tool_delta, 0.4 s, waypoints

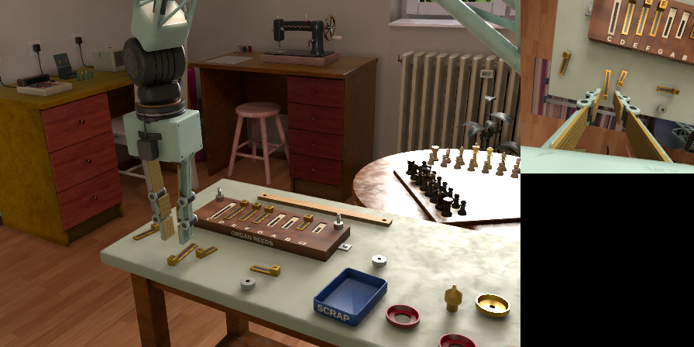R -190 492 944, 1 100 1, 89 0 -45, 32. Base. Camera 1326, -2 37 93, 100 4 0

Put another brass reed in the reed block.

R482495523500498500500 B500500500
